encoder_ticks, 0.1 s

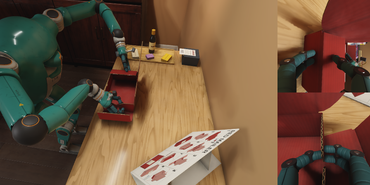R joints 92 69 -82 128 -152 73 5, 549 -170 804, 71 3 -71, 3 -100 -1, 0, tips 0 -8 128, 12 7 131, -12 7 129. L joints 96 77 -79 114 -81 23 -31, 541 81 867, 33 -72 -61, -1 -65 76, 42, tips 0 30 145, 12 -28 146, -12 -31 146. Torso joints 383. Base. Camera 660 -678 1499, -4 68 -73, 100 8 3
3095,2832,1117,3508,313,2879,2100,0,0,-8,128,12,7,131,-12,7,129,3136,2930,1151,3350,1122,2310,1696,42,0,30,145,12,-28,146,-12,-31,146,383,0,0,2048

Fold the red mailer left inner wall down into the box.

3075,2822,1105,3503,267,2880,2114,0,0,4,121,12,-6,124,-12,-2,124,3200,2903,1089,3391,826,2358,1988,42,0,29,145,12,-27,146,-12,-29,147,385,0,0,2048
